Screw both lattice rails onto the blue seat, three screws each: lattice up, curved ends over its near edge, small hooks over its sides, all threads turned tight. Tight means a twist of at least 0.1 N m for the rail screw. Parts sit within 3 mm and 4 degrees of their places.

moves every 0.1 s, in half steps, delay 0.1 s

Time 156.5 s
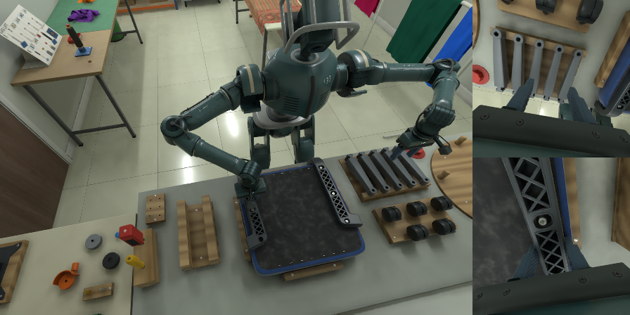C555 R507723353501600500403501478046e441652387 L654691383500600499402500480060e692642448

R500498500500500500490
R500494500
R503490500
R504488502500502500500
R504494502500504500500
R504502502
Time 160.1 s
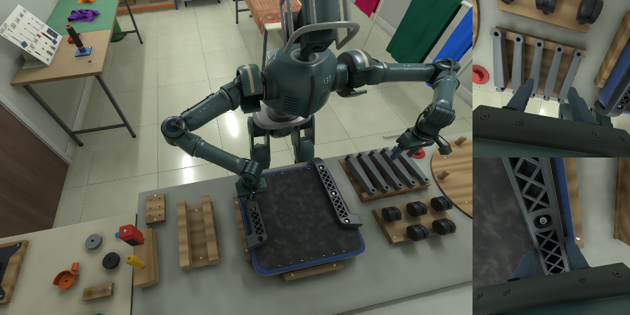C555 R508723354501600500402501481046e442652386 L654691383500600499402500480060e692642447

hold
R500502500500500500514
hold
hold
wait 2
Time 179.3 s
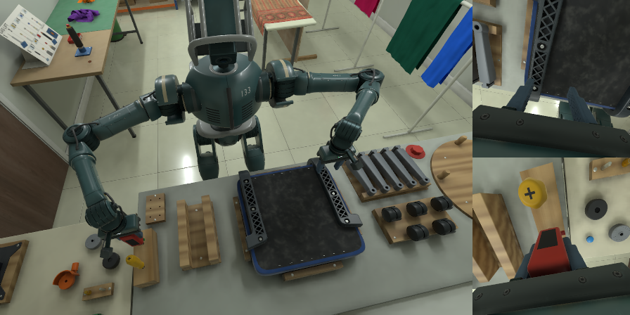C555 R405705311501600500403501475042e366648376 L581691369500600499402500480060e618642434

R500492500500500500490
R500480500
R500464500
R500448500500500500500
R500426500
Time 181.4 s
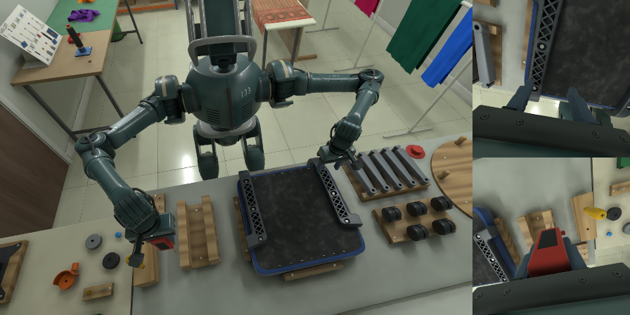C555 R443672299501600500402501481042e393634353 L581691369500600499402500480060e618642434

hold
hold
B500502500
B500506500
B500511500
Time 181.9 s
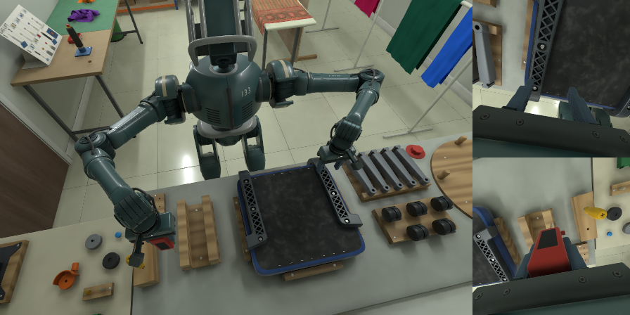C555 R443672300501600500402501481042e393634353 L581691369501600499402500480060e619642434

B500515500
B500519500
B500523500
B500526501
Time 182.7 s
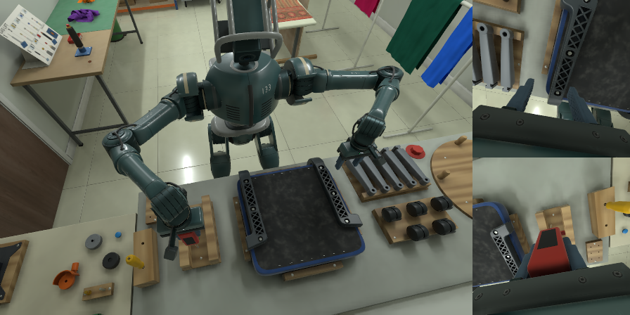C555 R463672303501600500402501481042e411634357 L601691373501600499402500480060e637642438

B501537501
B501538501
B500538500
B500537500
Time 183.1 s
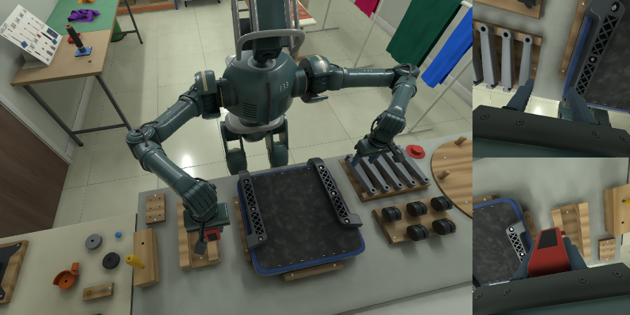C555 R480672306501600500402501480042e427634359 L617691376500600499402500480060e653642441

B500536500
B500535501
B500534501
B500531500
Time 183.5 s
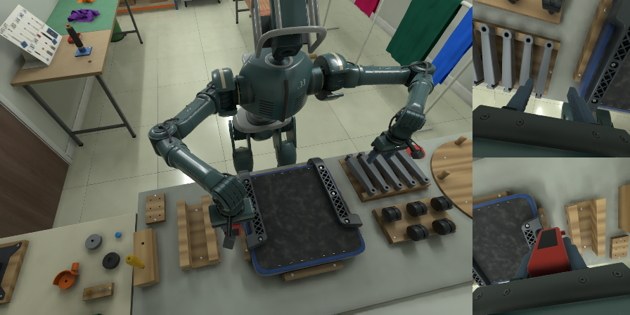C555 R495672309501600500402501480042e443634363 L633691379500600499402500480060e668642444

R500498500 B500528500
B500525500
B500522500
B500519500
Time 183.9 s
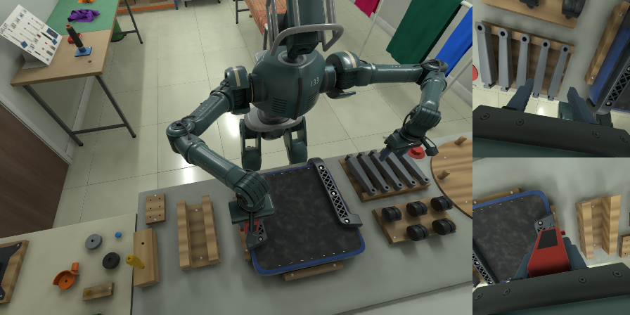C555 R507672311501600500402501480042e455634365 L644691382500600499402500480060e681642447

B500514501
B500510501
B500506500
hold
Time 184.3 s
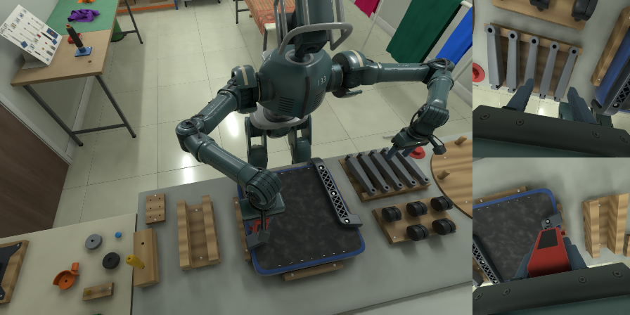C555 R513672313501600500402501480042e463634366 L650691383500600499402500480060e688642448

hold
hold
hold
hold
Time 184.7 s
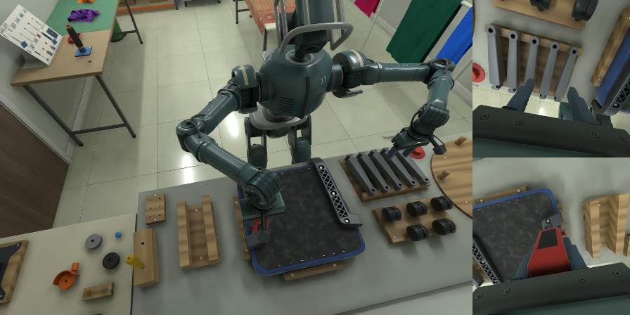C555 R513672313501600500402501480042e463634366 L650691383500600499402500480060e688642448

R506502501
R511508502
R514520502
R516528501
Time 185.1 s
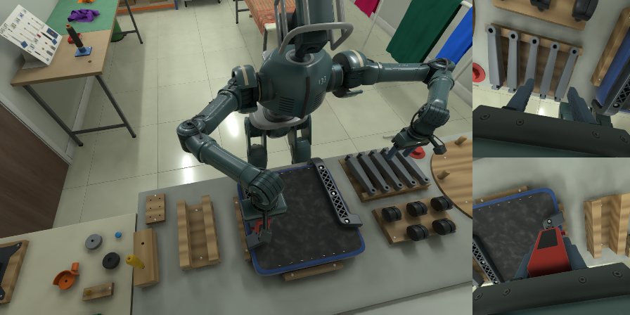C555 R515674313501600500402501480042e463635366 L650691383500600499402500480060e688642448

R511526502
R506518501
R501514502
R500512500
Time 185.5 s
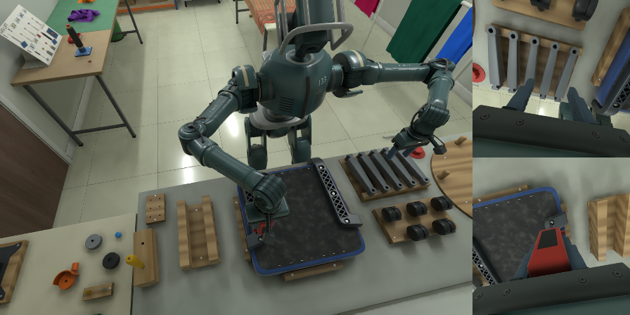C555 R516679313501600500402501480042e463637365 L650691383500600499402500480060e688642448

R500512500
R500512500
R500514500
R500518500
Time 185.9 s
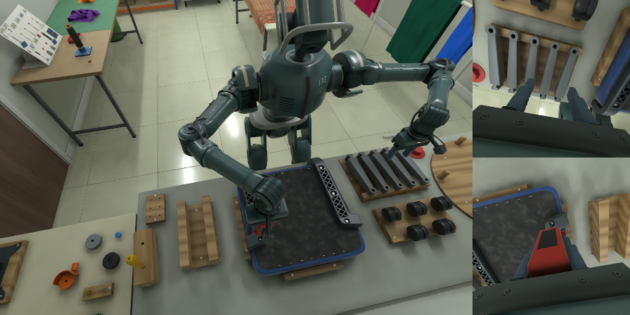C555 R517681313501600500402501480042e463638365 L650691383500600499402500480060e688642448

R500520500501498502500
hold
R498520501503500500500
hold
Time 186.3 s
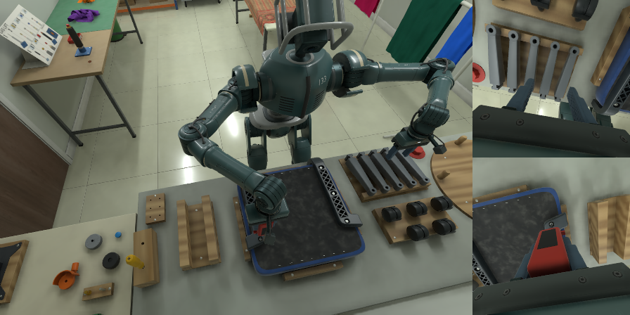C555 R516682313500600498402499480042e463638365 L650691383500600499402500480060e688642448

hold
R502520499
hold
hold
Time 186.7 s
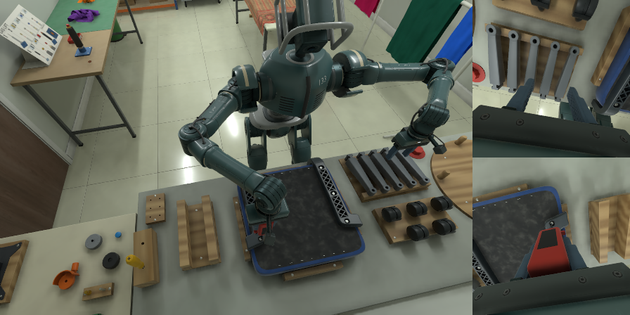C555 R517682313501600499402500480042e463638365 L650691383500600499402500480060e688642448

R500520500
hold
R500520497
hold
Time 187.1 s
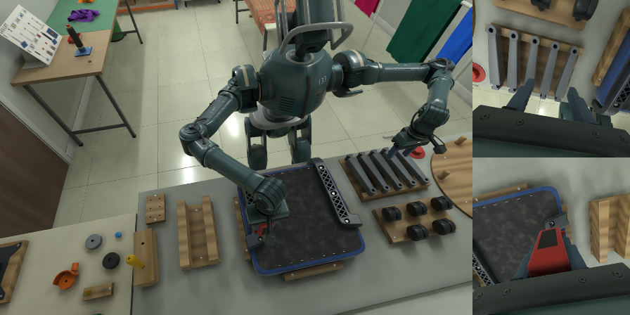C555 R517682313500600499402500480042e464638365 L651691383500600499402500480060e688642448

hold
hold
hold
hold
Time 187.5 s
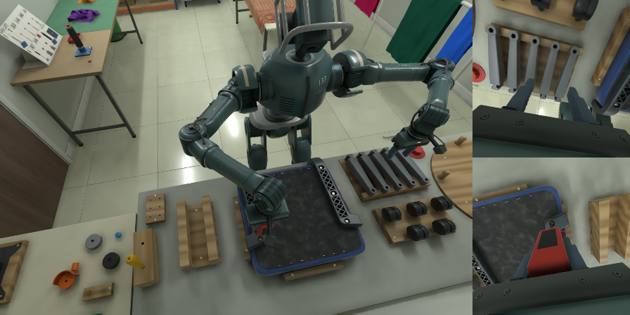C555 R517682313500600499402500480042e463639365 L650691383500600499402500480060e688642448

R498518501
hold
R500518497
hold
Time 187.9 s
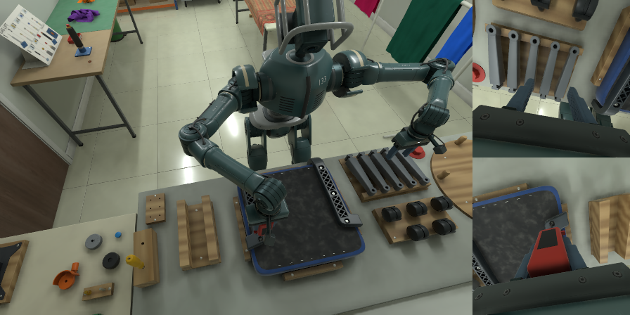C555 R517682313501600500402501480042e463639365 L650691383500600499402500480060e688642448

hold
R499516498
hold
R500512500
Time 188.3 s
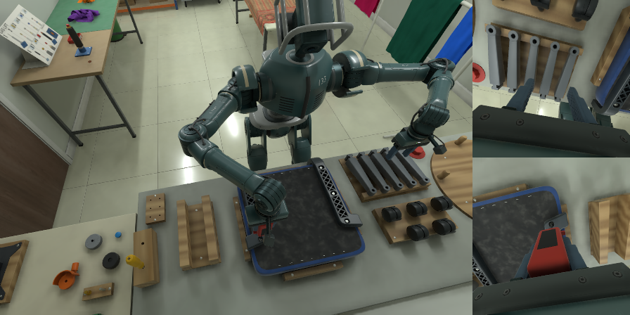C555 R516683313500600500402500480042e463639365 L650691383500600499402500480060e688642448

hold
R500514500
hold
hold
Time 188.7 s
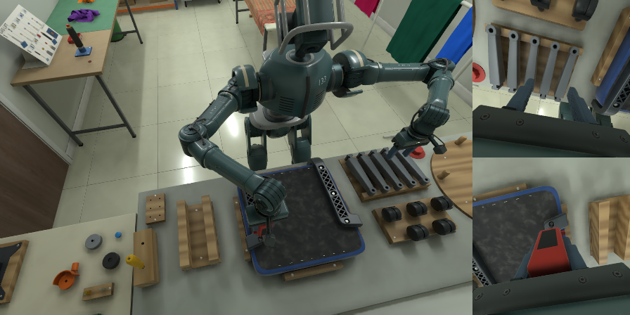C555 R516683313500600500402500478042e463639365 L650690383500600499402500480060e688642448

hold
hold
hold
R500508500502498499500
R500500500502492499500
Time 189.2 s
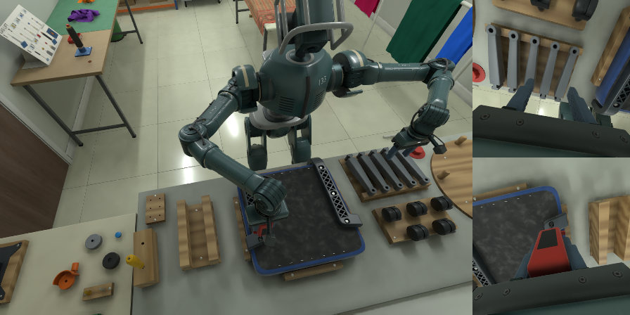C555 R517683313500600499402500478042e463639365 L650691383500600499402500480060e688642448

R500490500502486499500
R500478500500486500500
R501470502500492500500
R500470507
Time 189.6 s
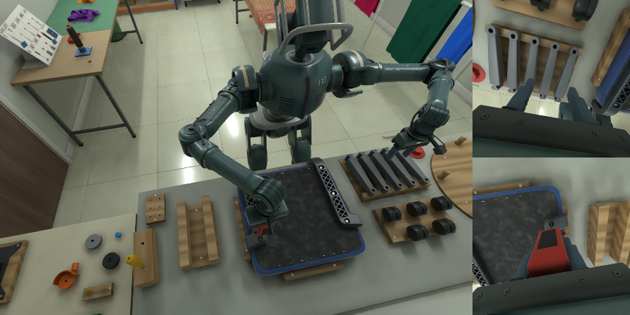C555 R516682313500600500405500470042e463638365 L650691383500600499402500480060e688642448

R496468528500502500500
R489468553500506500500
R482478580499510498500
R479494597500514500500
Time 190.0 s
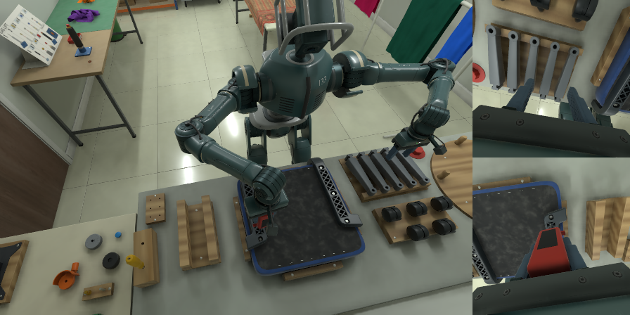C555 R515674321500600499404500472042e457636369 L650691383500600499402500480060e688642448

R481506596500512500500e443504541
R484514583502508499500e454502539
R491522556503504500500
R496524528
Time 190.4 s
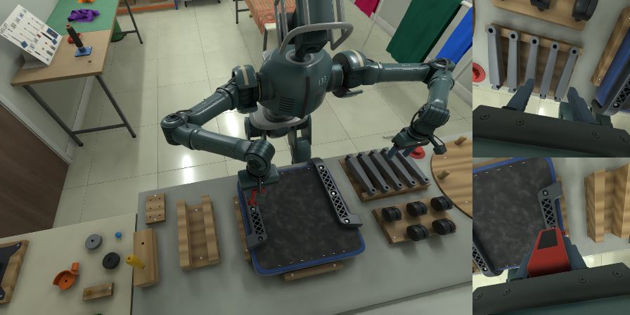C555 R511676340501600499402500479042e446637377 L650691383500600499402500480060e688643448

R499520508
R500518503
R500514500
R500512500
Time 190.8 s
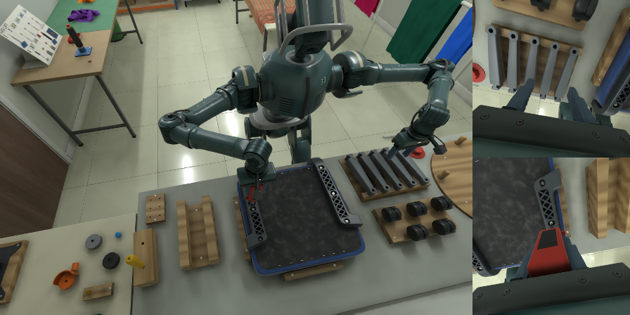C555 R511681342500600500402500479042e446639378 L650691383500600499402500480060e688643448

R500512500
R500516500
R500516500
hold
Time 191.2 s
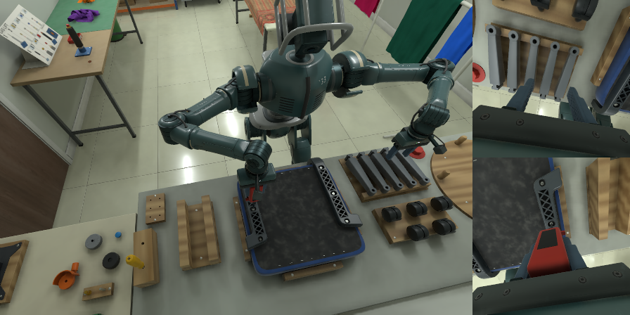C555 R511682342500600499402500479042e445639378 L650690383500600499402500480060e688643448

R500518500
hold
hold
hold
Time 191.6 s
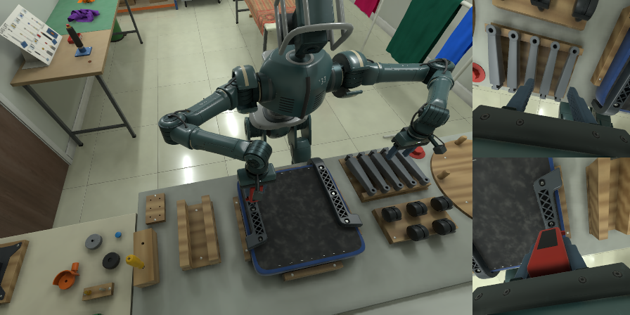C555 R511682342500600499402500479042e446640378 L650691383500600499402500480060e688643448

hold
hold
hold
R500516500
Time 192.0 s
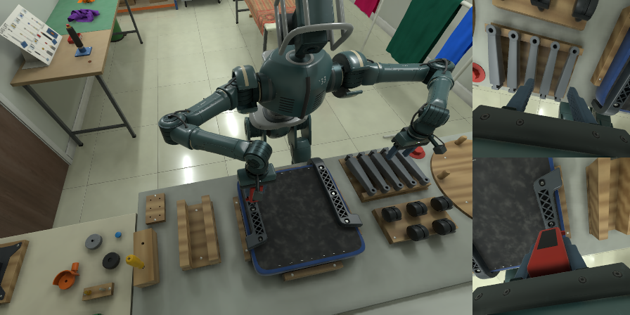C555 R511682342500600499402500479042e446640378 L650691383500600499402500480060e688643448

hold
hold
hold
R500516500
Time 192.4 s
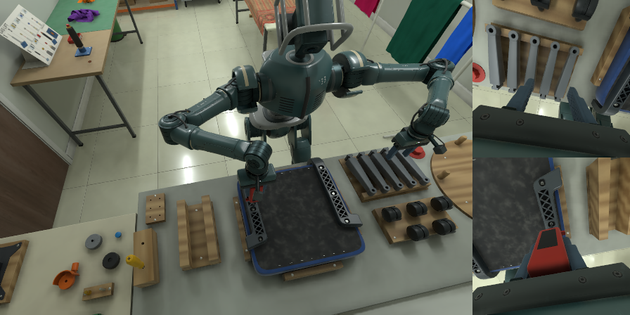C555 R511683342500600499402500479042e446640378 L650691383500600499402500480060e688643448

hold
hold
hold
hold
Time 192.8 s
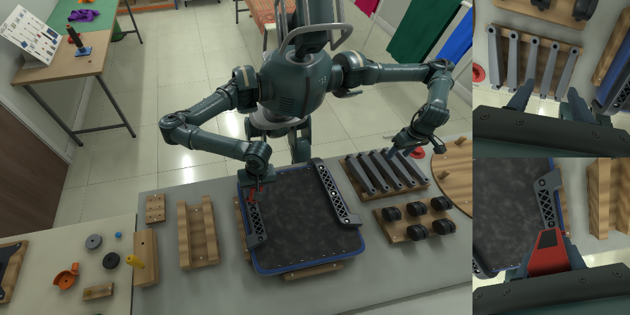C555 R511683342500600499402500479042e446640378 L650691383500600499402500480060e688643448

hold
R500514500
hold
R500514500
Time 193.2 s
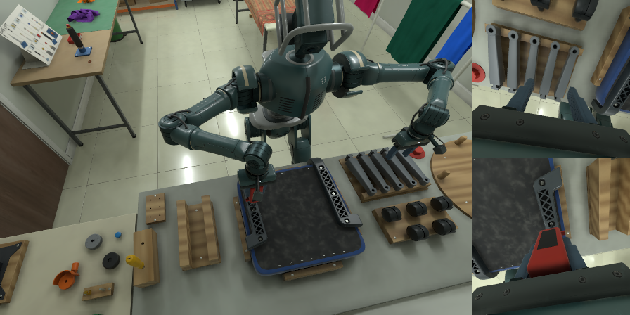C555 R511683342500600499402500479042e446640378 L650691383500600499402500480060e688643448

hold
hold
hold
hold
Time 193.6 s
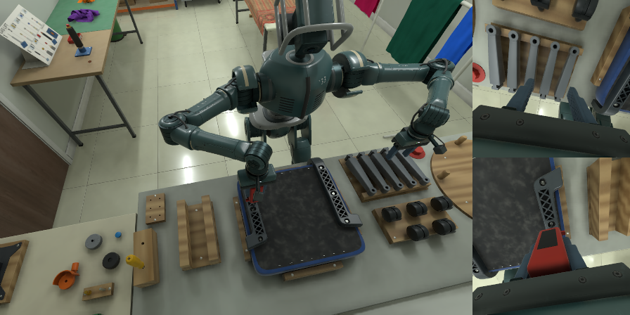C555 R511683342500600499402499478042e446640377 L650691383500600499402500480060e688643448

R498516501
hold
hold
hold
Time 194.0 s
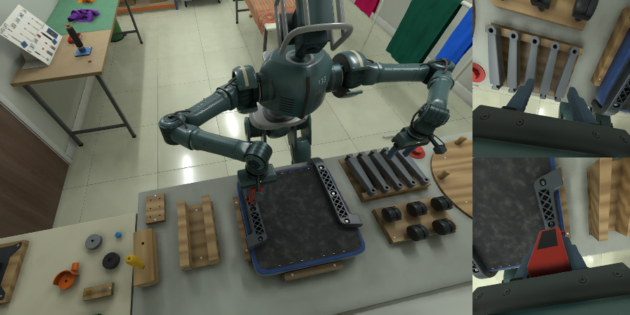C555 R511683342500600499403500478042e446640378 L650691383500600499402500480060e688643448

hold
R499510498502498499500
R499502498502492499500
R500492500502488499500
R500480500500486500500
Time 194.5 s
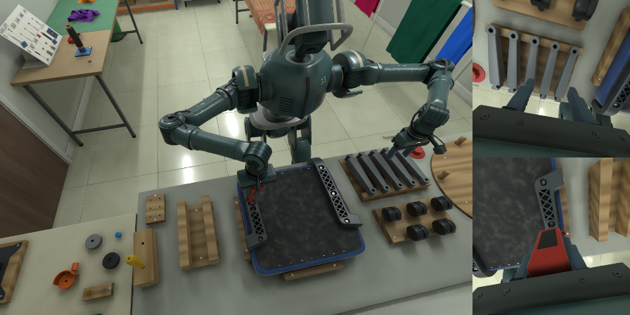C555 R511683342500600499403500475042e445640378 L650691383500600499402500480060e688643448

R500470503500490500500
R500468507
R494468529500504500500
R488468558500508500500
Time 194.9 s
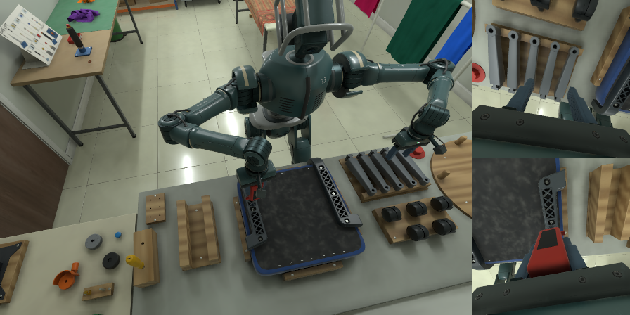C555 R510678343500600500405500469042e446639378 L650690383500600499402500480060e688643448

R484480586500512500500
R480494601500514500500
R480508601500512500500e458502551
R481514590502508499500e465502548
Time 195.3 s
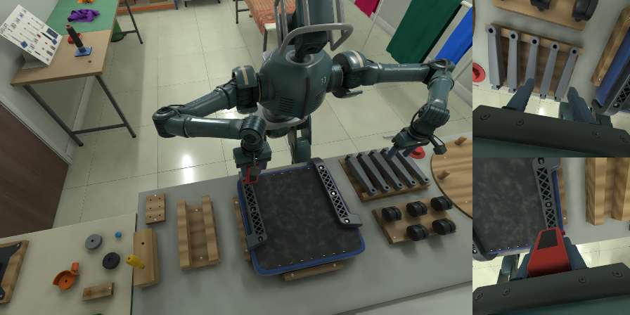C555 R507674359500600499403500476042e439638385 L650691383500600499402500480060e688643448

R489520560502504499500
R494524529
R498522511
R501516502
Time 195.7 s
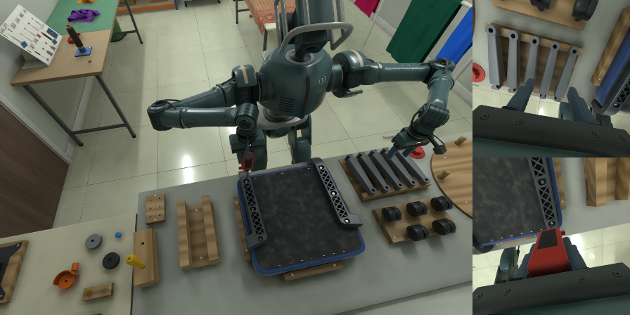C555 R504679373501600499402500480042e433640393 L650691383500600499402500480060e688642448

R500514500
R500512500
R500514500
R500516500
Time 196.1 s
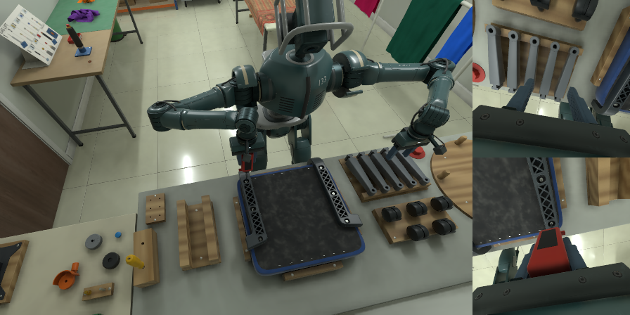C555 R504682373500600499402500480042e433641393 L650691383500600499402500480060e688642448

R500518500
hold
hold
hold
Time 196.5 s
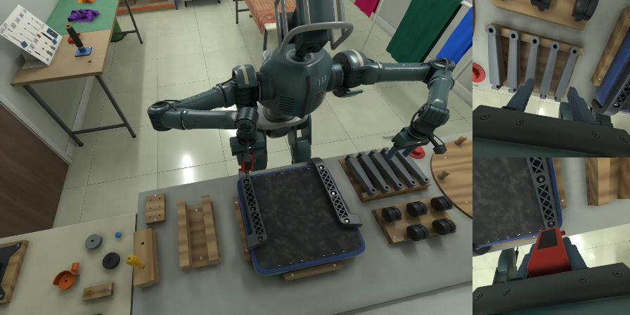C555 R504682373500600499402500480042e433641393 L650691383500600499402500480060e688642448

hold
hold
R500518500
hold
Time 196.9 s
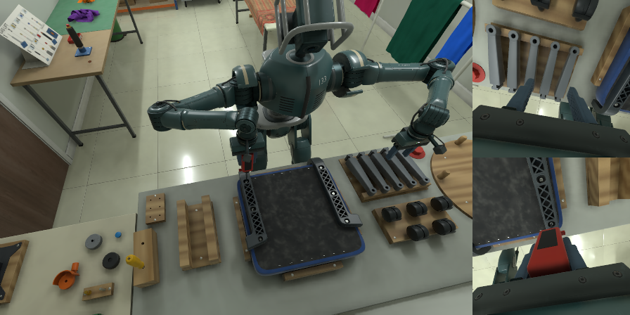C555 R504682373500600499402500480042e433641393 L650691383500600499402500480060e688642448

hold
hold
hold
hold
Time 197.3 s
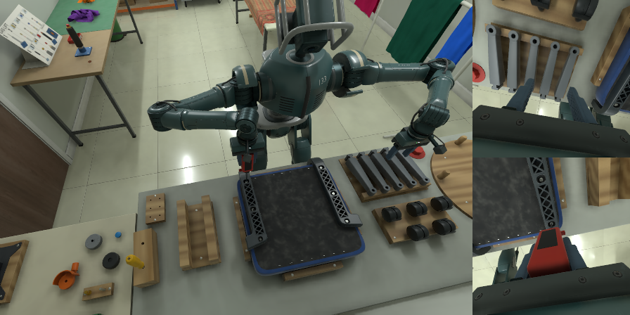C555 R504682373500600499402500480042e433641393 L650691383500600499402500480060e688642448

R500516500
hold
R500516500
R500516500
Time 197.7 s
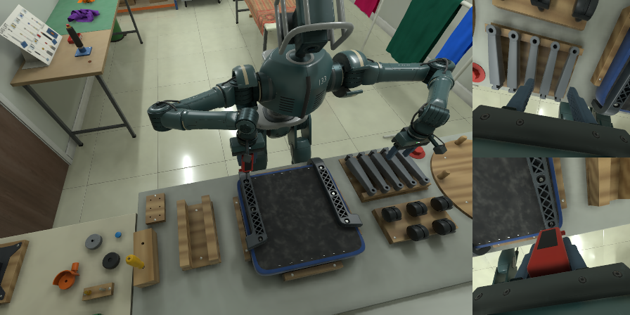C555 R504683373500600499402500480042e433641393 L650691383500600499402500480060e688642448

hold
hold
hold
R500516500
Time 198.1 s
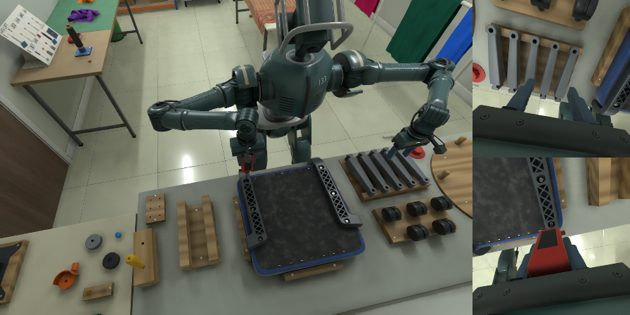C555 R504683373500600499402500480042e433641393 L650691383500600499402500480060e688642448

hold
hold
hold
hold
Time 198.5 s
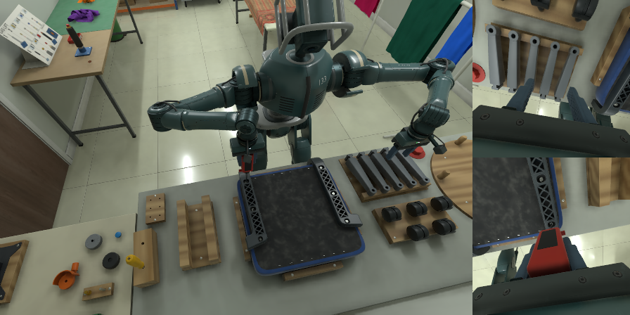C555 R504683373500600499402500479042e433641393 L650691383500600499402500480060e688642448

R500514500
hold
hold
hold
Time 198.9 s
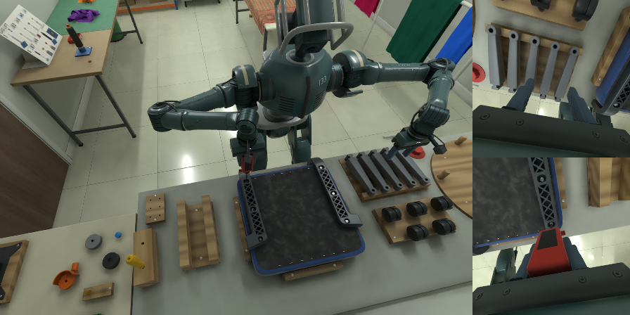C555 R504683373500600499402500478042e433641393 L650691383500600499402500480060e688642448

R500516500
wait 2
R499510498502498499500
R500502500502492499500
R500492500502486499500
R500480500500486500500
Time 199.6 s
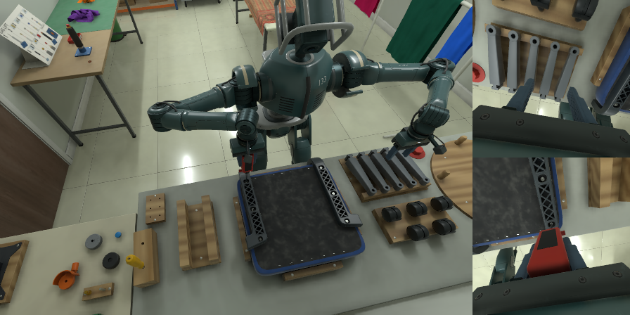C555 R504683373500600499403500475042e433641393 L650691383500600499402500480060e688642448

R501472502500492500500
R506470498
R523464488
R545462477
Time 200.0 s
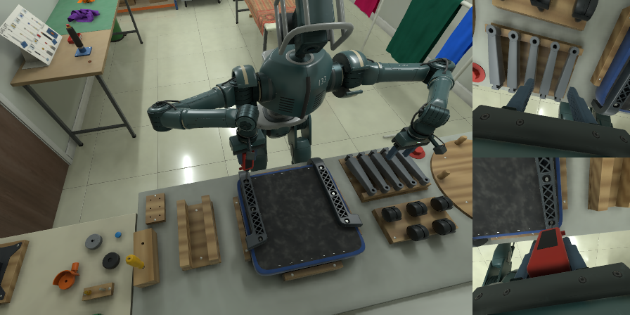C555 R505678373500600500405500469042e434640392 L650690383501600499402500480060e688642448

R570472467e556468434
R587486459500502500500e575470426
R594496456e581476428
R599500455499504498500
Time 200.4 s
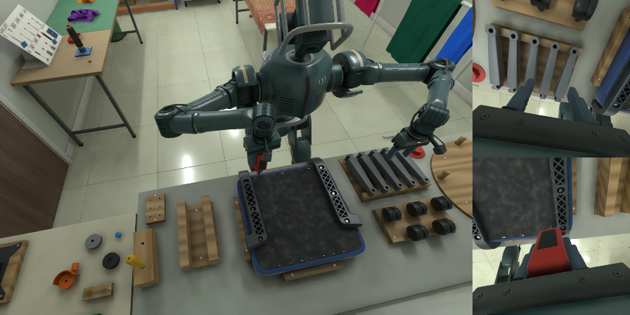C555 R518673367500600500405500470042e446634378 L650691383501600499402500480060e688642448

R599502455499504498500
R596502455499504498500
R597502454499504498500
R597502454497504500500
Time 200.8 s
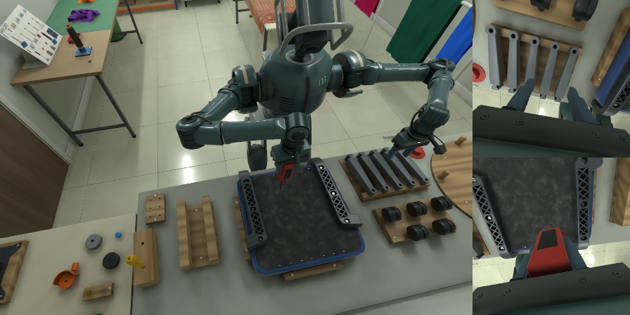C555 R542673356501600500404501473042e471631363 L650691383501600499402500480060e688642448

R596502455500504500500e597490474
R596502455500504500500e597490481
R597500454499504498500e599494487
R597502454499506498500
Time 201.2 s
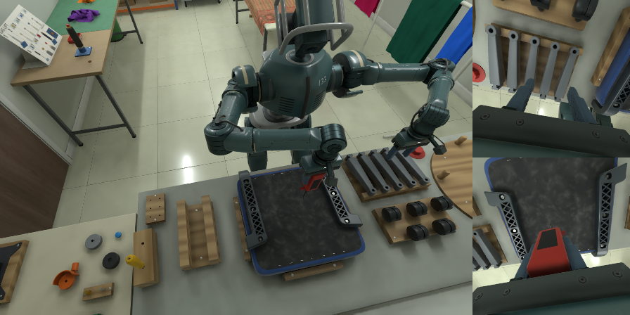C555 R561674347500600501403500475042e487629359 L650691383501600499402500480060e688642448

R596502452
R593500455499504498500
R585500460
R575500463497502500500
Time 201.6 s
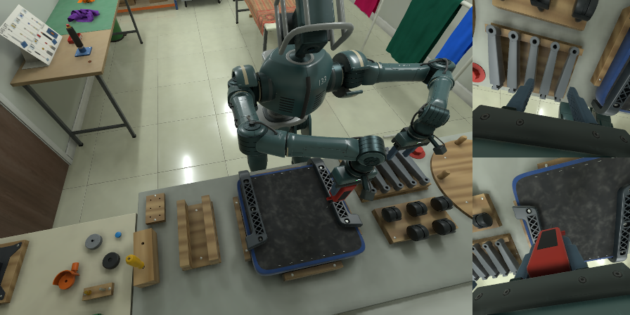C555 R582674337500600501402501479042e511629359 L650691383501600499402500480060e688642448

R562500467
R548500475
R530498483499502498500
R517498490
